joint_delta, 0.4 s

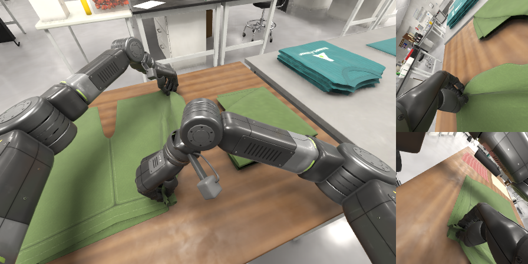R joints 84 7 -71 105 88 -76 -21, 335 134 18, 0 0 -100, -42 91 0, 2, tips 13 34 125, 22 50 126, 3 50 126, -13 48 122, -28 49 110. L joints 96 28 -74 46 91 -60 -35, 746 228 16, 9 8 -99, -70 71 -1, 0, tips 18 -42 123, 21 -61 124, 3 -50 126, -12 -50 122, -27 -52 110. Torso joints 147. Base. Head 9 36. Camera 189 14 420, 66 12 -74, 14 -99 -3

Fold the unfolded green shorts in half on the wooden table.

R500498499499501499502498t507543476i496475487m502486493r500499500l500500500 L502501500500500495501500t502465479i499519492m503514492r500500500l500500500 B500500500 E500500
